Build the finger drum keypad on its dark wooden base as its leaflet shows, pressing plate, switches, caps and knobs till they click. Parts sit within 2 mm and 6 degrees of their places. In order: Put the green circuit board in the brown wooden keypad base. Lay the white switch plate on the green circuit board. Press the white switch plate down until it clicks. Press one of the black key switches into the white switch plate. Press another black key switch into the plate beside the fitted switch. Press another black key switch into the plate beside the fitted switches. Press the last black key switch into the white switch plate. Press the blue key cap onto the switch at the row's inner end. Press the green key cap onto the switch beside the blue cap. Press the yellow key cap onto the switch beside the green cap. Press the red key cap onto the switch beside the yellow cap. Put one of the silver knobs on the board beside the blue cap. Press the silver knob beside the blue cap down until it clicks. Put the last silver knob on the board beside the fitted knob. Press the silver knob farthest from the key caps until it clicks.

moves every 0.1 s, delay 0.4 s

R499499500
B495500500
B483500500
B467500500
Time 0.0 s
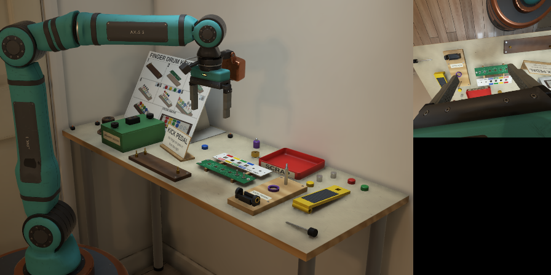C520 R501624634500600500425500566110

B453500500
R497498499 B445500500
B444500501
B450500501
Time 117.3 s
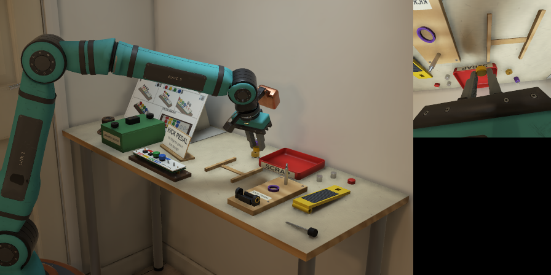C520 R536659657524592531420501560022

R436497522500490501500
R436498522500489501500
R435499522500490501500
R435500523501491501500
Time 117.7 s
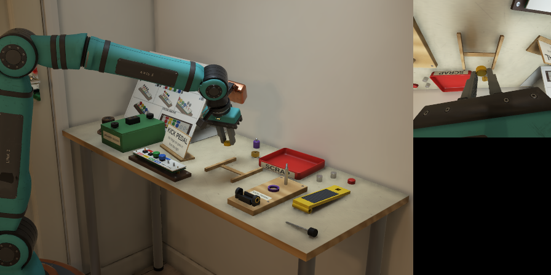C520 R513658666520592534413501549022

R435501522501492500500
R436502522501492500500
R437504522500493500500
R440507521500495501500
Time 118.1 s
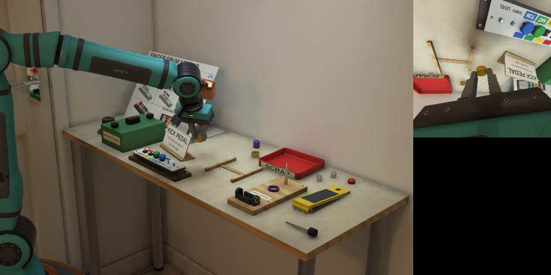C520 R488658675515592536407500537022

R445511519500496501500
R456515515
R468517511
R482515506
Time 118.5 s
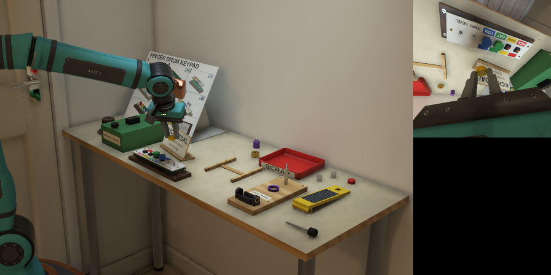C520 R465660683512592538404500529022

R491511502
hold
hold
hold
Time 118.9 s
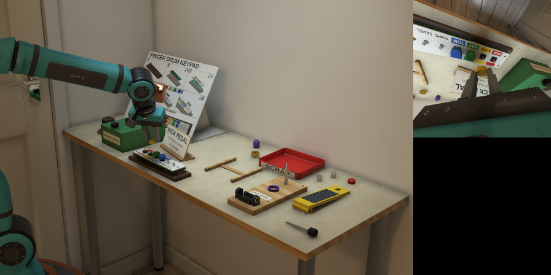C520 R453665687510592538404500527022

hold
hold
R500500500
R500500499
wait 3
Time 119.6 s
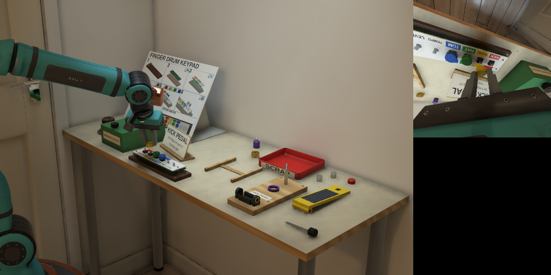C520 R452667687510592538404500527022

R499504499
R500509499
R500511499
R500509499
R499506499
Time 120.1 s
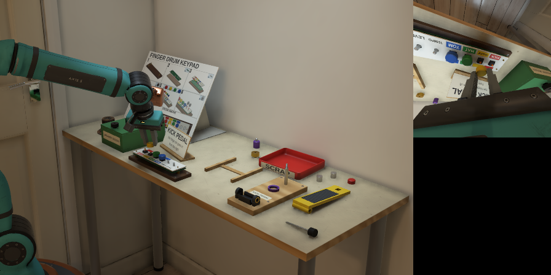C520 R452667687510592538404500527022

R499505499
R499504500
R499504500
hold
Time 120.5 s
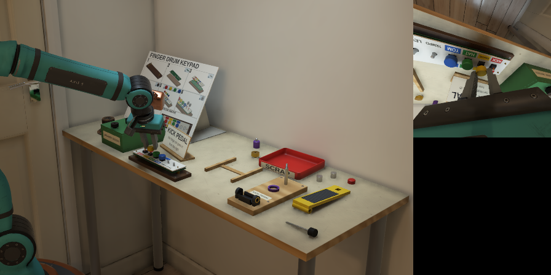C520 R452671687510592538404499527022

hold
hold
R500502499
R500504500
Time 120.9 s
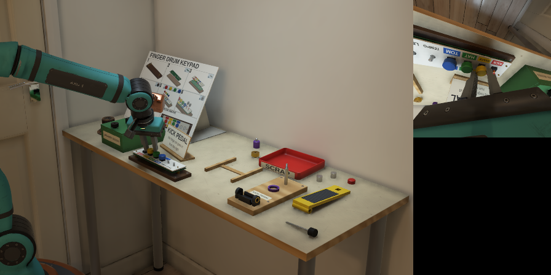C520 R452673687510592538404499527022

R500506500
R500507500
R500508500
R500507500
R500505500
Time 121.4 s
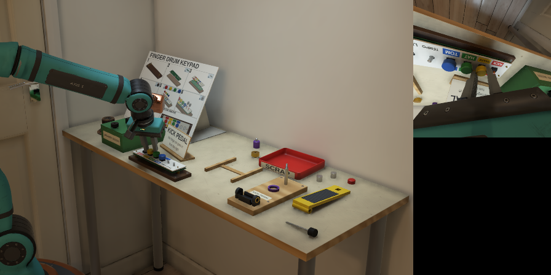C520 R452673687510592539404499527022

R500502499
R499499499
R499496499
hold
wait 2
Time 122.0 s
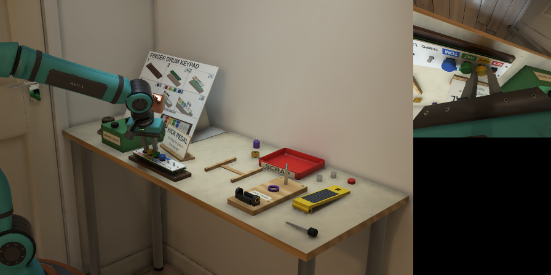C520 R452673687510592538404499527022

R499496498500500499510
R499496498500500499507
hold
hold
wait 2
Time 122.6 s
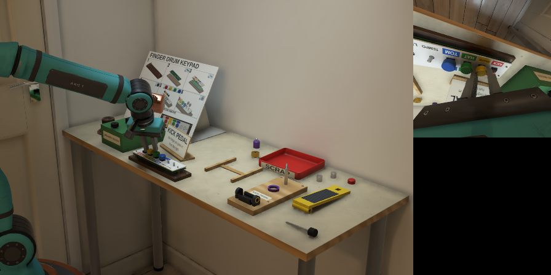C520 R452673687510592538404500527022

R499497499
hold
hold
hold
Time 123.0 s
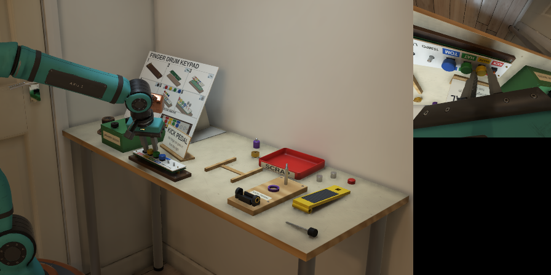C520 R452673687511592538404500527030

R501492499
R505486498
R514478496500501500500
R526476493
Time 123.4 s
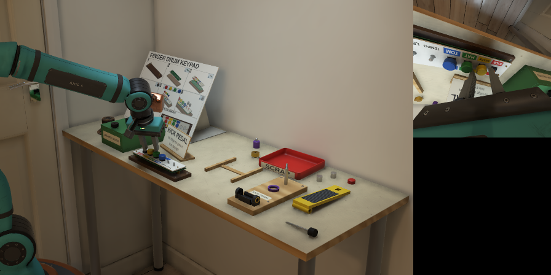C520 R452672687511592538404500527029

R541477490502503500500
R553480487503504499500
R560485485504505499500
R562488484504506498500
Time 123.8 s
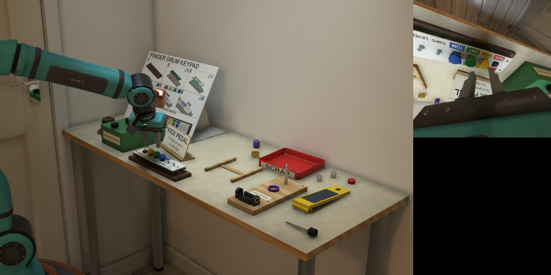C520 R457666686511592538404500527029

R563491483505507498500
R564493483505507497500
R564494483505508497500
R564495484505508497500
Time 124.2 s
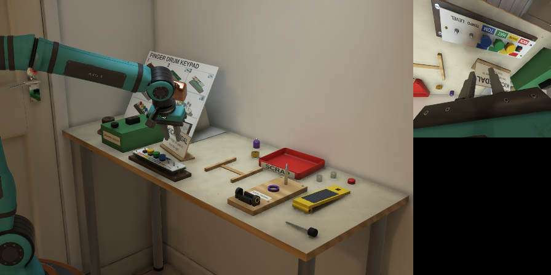C520 R477661681514590541405499532029

R563496484506509497500
R563497484506509496500
R564497483506509496500
R564497484505509496500
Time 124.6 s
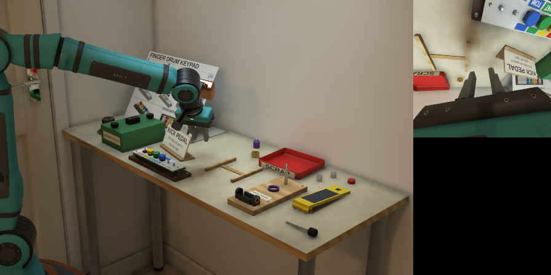C520 R500659675520587545409499541029

R564498483506509496500
R564499484506509495500
R563499483506509495500
R564499484505509495500
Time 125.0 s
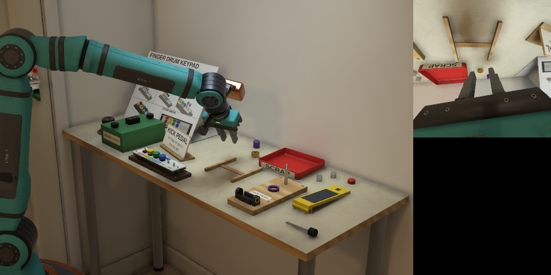C520 R523658669528583549414499551029

R564499484505509495500
R564500484505509495500
R563500484505509495500
R563501483504508496500
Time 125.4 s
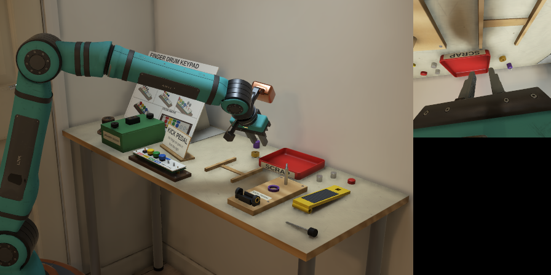C520 R547658663538577551420499560029

R563501484504508496500
R564502484503507496500
R564503484503506496500
R563505484503505496500
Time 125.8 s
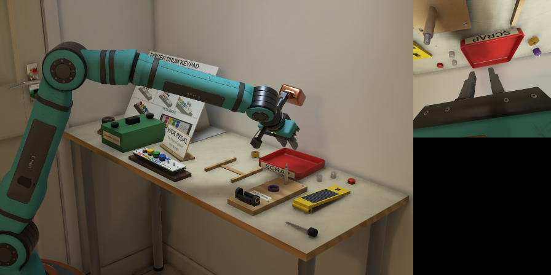C520 R570659657547572551427499568029

R559508485502504497500
R553510487501503497500
R542513490
R531515493
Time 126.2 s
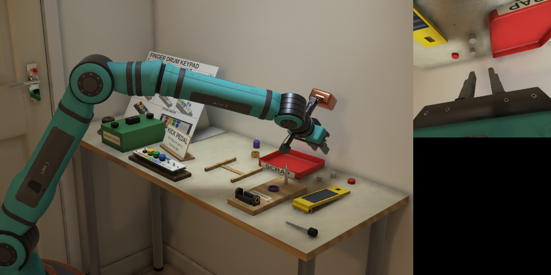C520 R593661651553569550432499573029

R517513496
R508509498
R501504499
hold
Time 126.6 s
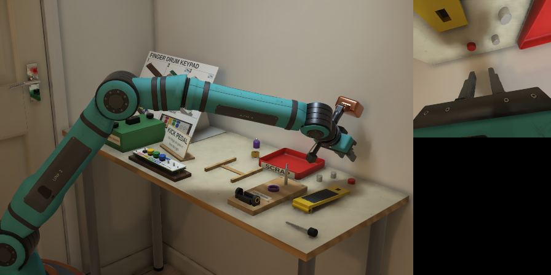C520 R609665647555567549434500575029

hold
hold
hold
hold
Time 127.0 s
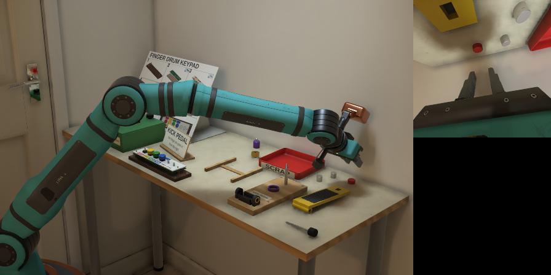C520 R612669646556567549434500575029

hold
R498497500
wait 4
R499511500500500500509
R499523500
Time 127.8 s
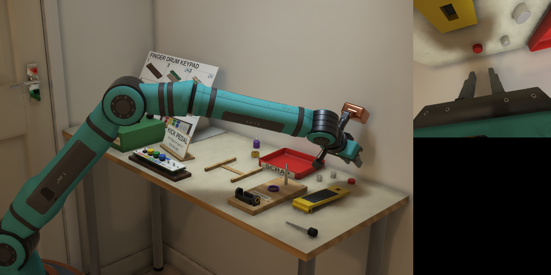C520 R612669646556567549434500575029

R499531500
R499528500
R498521500
R498514500
hold
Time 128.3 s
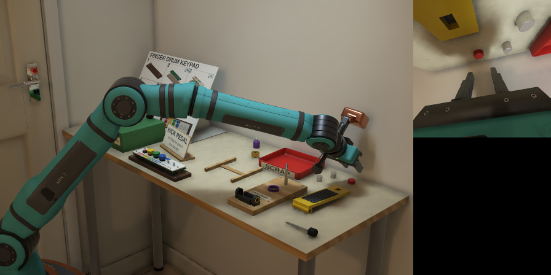C520 R612676646556567549434500575038

hold
R499498500
hold
hold
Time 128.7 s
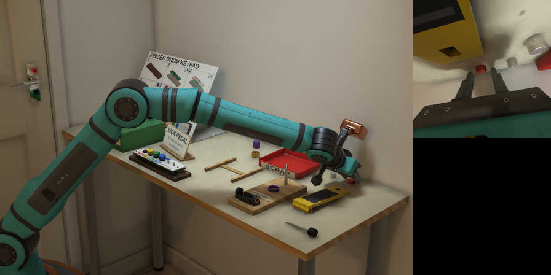C520 R612682646556567549434500575038

R499498499501500500462
hold
R499498499500500500500
hold
hold
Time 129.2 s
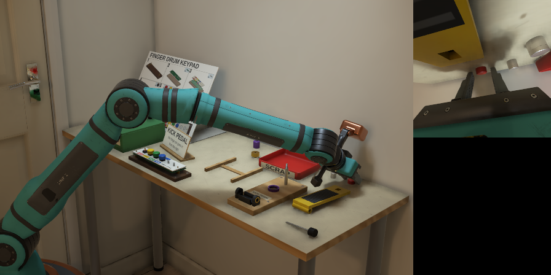C520 R612682646556567549434500575037

hold
R498491500
R496483501
R491471502500501500500
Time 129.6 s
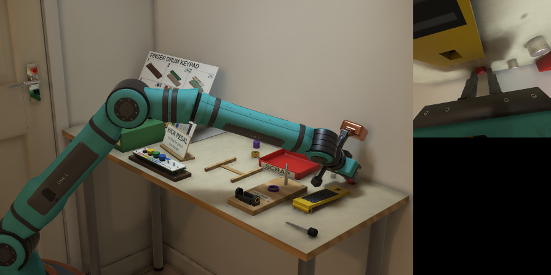C520 R612682646556567549434500575022

R484463504
R470459507500503500500
R457460511500505500500
R446464514500507500500
R441471516500508500500
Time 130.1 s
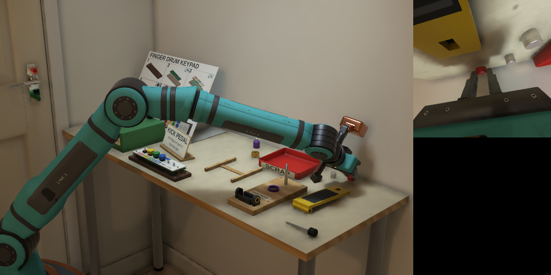C520 R611676647556567549434500575022

R438479516500508500500
R437483517500509500500
R436487517500509500500
R436489516500510501500
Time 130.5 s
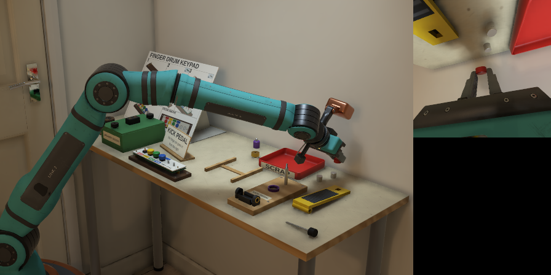C520 R596663651559567545439500579022

R435491517500510501500
R435492517499511501500
R435494517499511500500
R435495517500511500500
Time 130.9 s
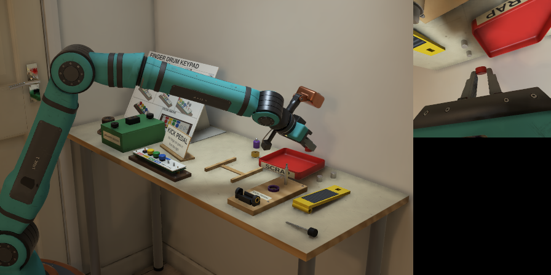C520 R574658657564566539449500586022

R435496517500511500500
R435496517500511500500
R436497517500512500500
R436498517500512501500
